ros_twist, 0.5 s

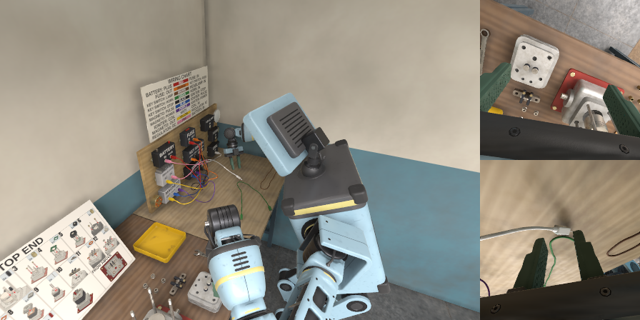R 474 -469 65, -28 37 -89, -80 -60 0, 32. L 340 335 229, 0 0 -100, -1 100 0, 110. Base. Camera 229 747 870, 15 -84 -52, -98 -20 4

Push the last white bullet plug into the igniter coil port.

right_twist: {linear: {x: 0.001, y: 0.011, z: 0.001}, angular: {x: 0.00, y: 0.00, z: 0.28}}
right_gripper: {position: 0.032}
left_twist: {linear: {x: 0.000, y: 0.000, z: 0.000}, angular: {x: 0.00, y: 0.00, z: 0.00}}
left_gripper: {position: 0.110}
cmd_vel: {linear: {x: 0.000, y: 0.000}, angular: {z: 0.000}}
